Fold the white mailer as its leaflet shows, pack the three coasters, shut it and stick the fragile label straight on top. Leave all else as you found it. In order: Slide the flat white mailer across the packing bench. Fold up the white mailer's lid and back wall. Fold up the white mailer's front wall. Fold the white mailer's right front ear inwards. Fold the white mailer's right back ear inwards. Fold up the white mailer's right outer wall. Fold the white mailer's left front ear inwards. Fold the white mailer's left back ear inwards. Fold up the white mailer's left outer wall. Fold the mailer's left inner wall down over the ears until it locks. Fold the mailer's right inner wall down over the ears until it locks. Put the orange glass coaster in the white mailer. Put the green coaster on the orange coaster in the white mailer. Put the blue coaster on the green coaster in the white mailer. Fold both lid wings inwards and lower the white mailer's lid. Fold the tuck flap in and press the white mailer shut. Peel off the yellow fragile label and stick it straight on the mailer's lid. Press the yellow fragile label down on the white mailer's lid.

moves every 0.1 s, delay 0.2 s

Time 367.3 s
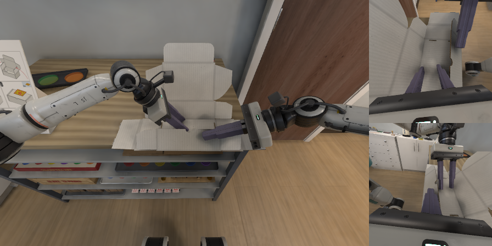C549 R514594317412547507509500600000e627540264 L500604337553584513524500403042e401561289 E500549

R519500474501503513500
R526504477501504512500
R529507479501504510500
R529509481501504508500
R529512483501505507500
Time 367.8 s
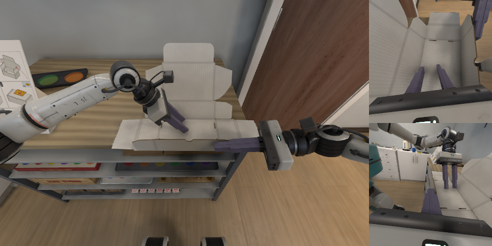C549 R525594304405527514514500599000e634546243 L499604337553584513524500403042e401561289 E500549

R527512486501504505500
R517508493500502503500
hold
R500501501
hold
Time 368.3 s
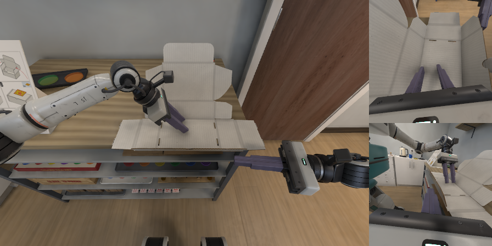C549 R535598298404519520520500598000e636544233 L499604337553584513524500403042e401561289 E500549

hold
hold
R500501502
R500502502
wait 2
R500501501499500498500
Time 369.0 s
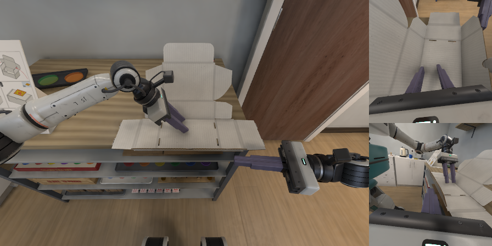C549 R535598298404519520520500598000e636544234 L499604337553584513524500403042e401561289 E500549

R501505501497499489500
R502508501496498479500
R504509504496499475500
R507508508495499476500
R510506515496499483500
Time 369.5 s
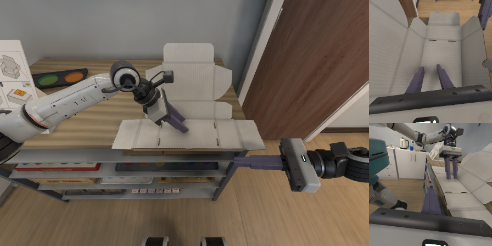C549 R536600298408535517518500598000e637542232 L499604337553584513524500403042e401561289 E500549

R512503523498499492500
R509500526499498498500
R503497527500496500500
R496494526500495500500e493503529
R489491525500495500500
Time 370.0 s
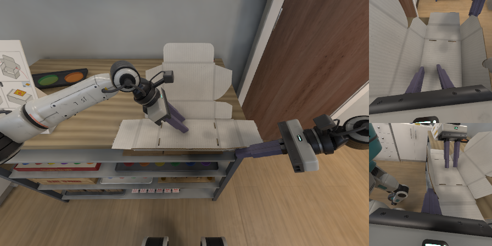C549 R540601306419557513516500599000e636542238 L499604337553584513524500403042e401561289 E500549

R483491521500495500500
R478494515500495500500
R474497510501495500500
R472500504500496500500
R472503497500497500500
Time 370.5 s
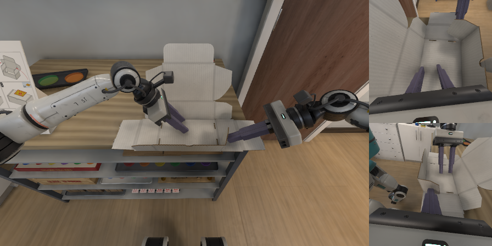C549 R533598317418557504505500600000e631545255 L499605337553584513524500403042e401561289 E500549

R474506491
R491503497
R517496511499502501500
R536494516499504500500
R542497509500505500500
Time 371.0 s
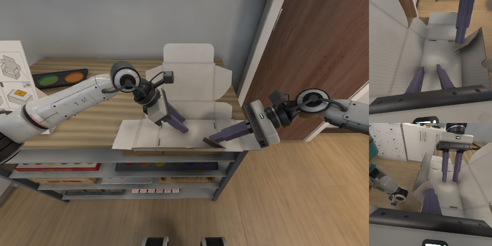C549 R522598317418558501501500600000e628546261 L500605337553584513523500403042e401561289 E500549

R546502508500505497500e511490478
R551507512499505492500
R543507527499504491500
R528505543499502493500
R515503556
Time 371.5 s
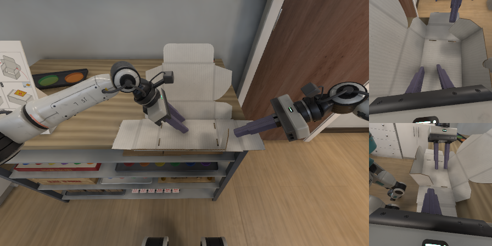C549 R544597322422562507509500600000e632543252 L499605337553584513523500403042e401561289 E500549

R508503562500500498500
R502503560
R497502556
R486504543
R473506528
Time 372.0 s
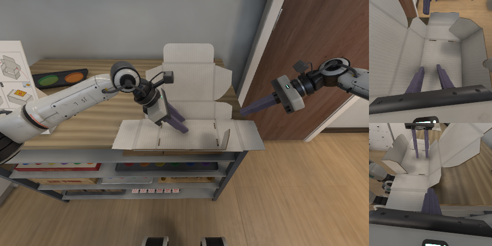C549 R554599350426567508510500599000e620545272 L499605337553584513523500403042e401561289 E500549

R465508515e482501516
R462509507e488500510
R474507497
R494505487
R509503479500502500500
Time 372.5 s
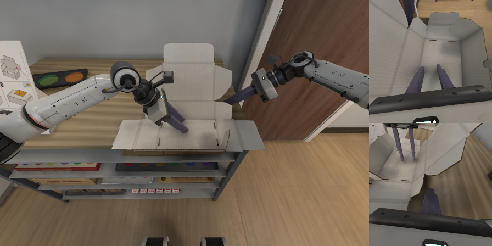C549 R538601363426567508510500599000e607547286 L499605337553584513523500403042e401561289 E500549

R512502475500503500500
R508499474499504500500
R502496474499505501500
R494491477500507501500
R488488480500508500500
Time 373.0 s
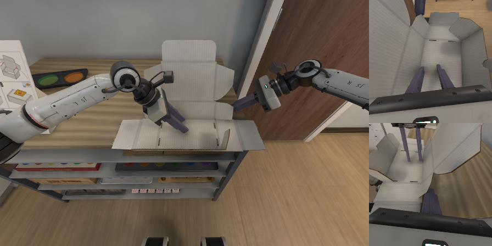C549 R541602352427567512515500599000e618546275 L499605337553584513523500403042e401561289 E500549

R481488484499509500500
R476491488499509500500
R473496494499508501500e498490504
R471500500500507501500
R471505506500505500500
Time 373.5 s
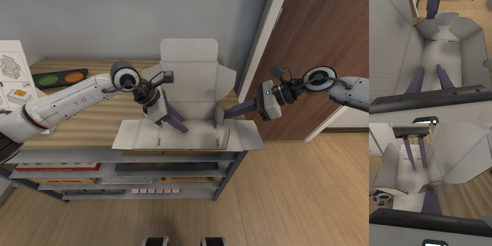C549 R532596341430567524532499595000e625540267 L499605337553584513523500403042e401561289 E500549

R474510512
R488505506
R510495493
R527490487500498501500
R533492490499494501500
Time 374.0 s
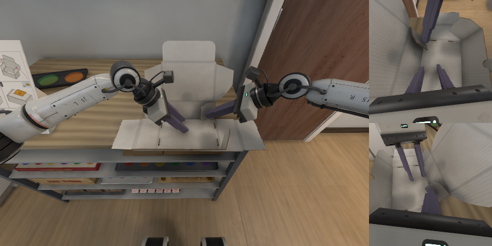C549 R521597343431567528538500593000e620539273 L500604337553584513523500403042e401561289 E500549

R535498496499492500500
R535502502500490500500
R526503504500492500500
hold
R502502501
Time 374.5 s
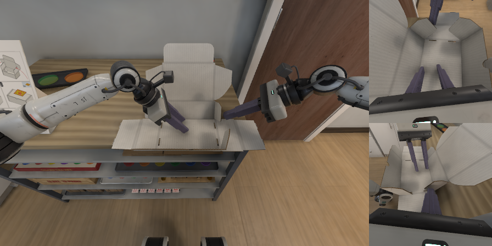C549 R539594340428567520526500597000e627541263 L499604337553584513523500403042e401561289 E500549

hold
L498516498499501502531
R506501490492506507500 L498509497
R515501471480515517500 L498498496499500502540
R522499459473521524500 L499493493
